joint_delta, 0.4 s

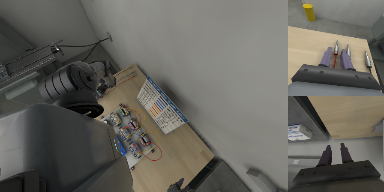R joints -49 22 -5 130 7 -37 4, 299 -277 216, 68 1 -73, -18 97 -16, 31. L joints 14 49 -113 42 -50 29 100, -138 540 20, -79 -20 -57, -24 97 0, 31. Torso joints 738. Base. Head 68 69. Camera 181 52 965, 14 34 -93, 93 -37 0

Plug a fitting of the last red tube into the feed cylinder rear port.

L500500500500500500500469 B500500500 E500500
